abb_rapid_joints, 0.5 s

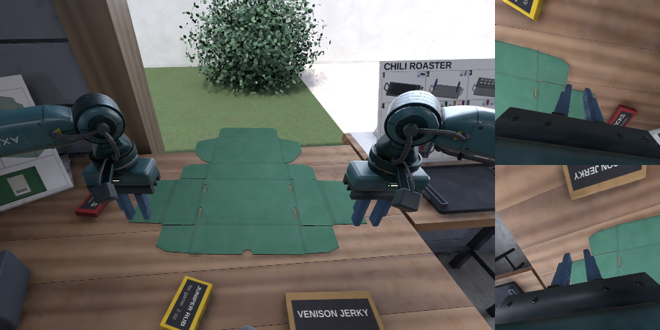R joints 95 56 -93 115 -87 90 -120, 411 -226 92, 0 0 -100, 1 100 0, 24. L joints 97 51 -99 109 -86 86 -124, 438 220 79, 0 0 -100, 1 100 0, 23. Torso joints 369. Base. Camera 116 0 450, 79 0 -61, 0 -100 0
T_ROB_R: MoveAbsJ [95.3,55.5,-93.2,114.9,-86.6,90.0,-120.1], vmax, fine, tool0;
T_ROB_R: g_MoveTo 23.7;
T_ROB_L: MoveAbsJ [97.4,51.4,-98.8,108.5,-86.4,85.8,-123.8], vmax, fine, tool0;
T_ROB_L: g_MoveTo 22.8;
Set_torso [368.9];
Set_base [0.0,0.0,0.0];

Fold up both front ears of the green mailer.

T_ROB_R: MoveAbsJ [91.5,52.6,-94.8,109.0,-90.5,86.3,-122.6], vmax, fine, tool0;
T_ROB_R: g_MoveTo 0.0;
T_ROB_L: MoveAbsJ [95.0,51.3,-99.8,108.5,-88.7,83.5,-123.6], vmax, fine, tool0;
T_ROB_L: g_MoveTo 0.0;
Set_base [-0.1,0.0,0.0];
